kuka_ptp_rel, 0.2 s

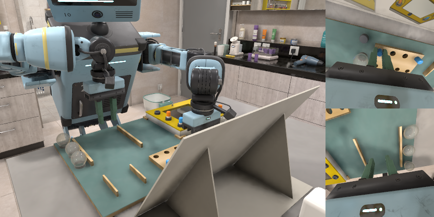R joints 141 33 -99 113 106 -86 75, 446 -116 119, 0 0 -100, 5 -100 0, 32. L joints 120 11 -87 56 87 -92 48, 645 92 40, 0 0 -100, 6 -100 0, 15. Torso joints 354. Base. Camera 1111 -360 420, -77 52 -37, 56 83 0

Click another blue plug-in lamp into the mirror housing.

R: PTP_REL {A1 0.01, A2 0.03, A3 0.01, A4 0.05, A5 0.00, A6 0.00, A7 0.02}
L: PTP_REL {A1 1.03, A2 0.04, A3 0.63, A4 0.00, A5 0.36, A6 -1.25, A7 -0.03}
L: GRIP(6.6)
